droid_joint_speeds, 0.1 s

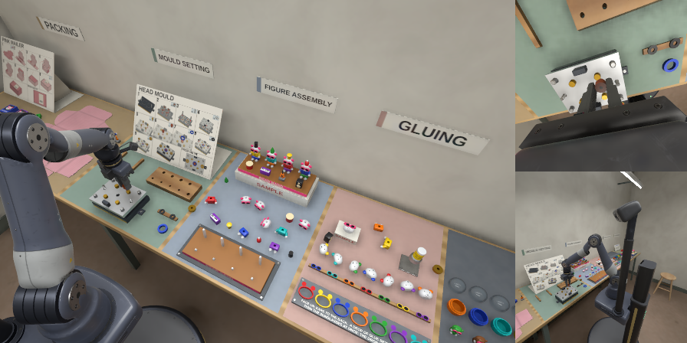R joints -28 37 90 0 53 29, 456 207 909, 0 0 -100, -3 -100 0, 21. Torso joints 491. Base. Camera 48 -525 1736, 61 29 -74, 43 -90 0

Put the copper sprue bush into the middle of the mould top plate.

[-0.27, 0.09, 0.06, 0.00, -0.16, 0.27, 1.00, 0.001, 0.000, 0.000, 0.00]
